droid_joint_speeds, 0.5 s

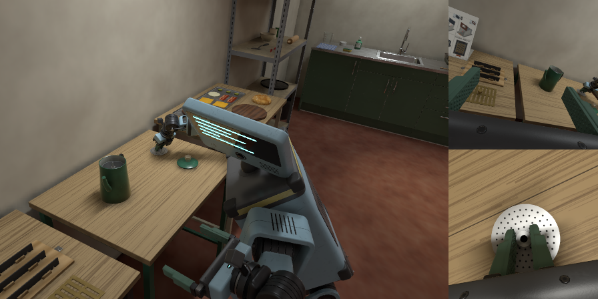R joints 115 75 -82 88 -114 71 52, 580 -590 819, 38 -28 -88, -59 -81 1, 19. L joints 42 63 76 127 -64 88 16, 304 424 1185, 84 -53 -12, -51 -84 16, 110. Torso joints 292. Base. Camera 265 888 1699, -2 -87 -50, -100 -3 9

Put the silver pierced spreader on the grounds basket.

[0.19, -0.07, 0.17, 0.09, 0.13, 0.30, -0.26, 1.00, 0.00, 0.00, 0.00, 0.00, 0.00, 0.00, 0.00, 0.00, 0.000, 0.000, 0.000, 0.000]
